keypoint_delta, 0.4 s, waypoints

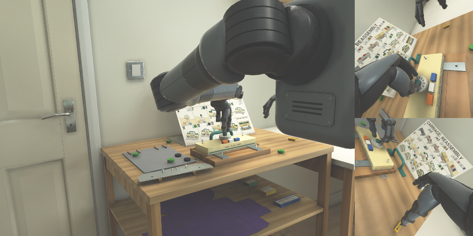R 452 233 1229, 0 100 0, -87 0 50, 96, tips 16 -9 123, 29 103 124, 6 103 125, -18 103 121. L 186 254 1099, -1 100 1, -33 1 -94, 21, tips 17 -28 123, 25 -65 125, 6 -66 124, -13 -41 66. Base. Camera 356, -1 18 98, 100 4 0

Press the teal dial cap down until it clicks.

R500500500496500502504501498t500500500i500500500m500500500r500501500 L500506499498500497501500505t500501500i500499500m500500500r500500500 B500500501
